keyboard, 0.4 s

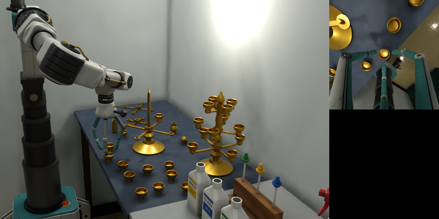R -213 665 1300, 0 100 0, -85 0 -52, 54, tips 0 -34 199, 29 17 199, -29 16 200. Base. Camera 719, 1 35 94, 100 -2 0

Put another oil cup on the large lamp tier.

> d1 f16 w1 x1 thumb 0 1 0 index -1 -1 0 middle 2 -1 0
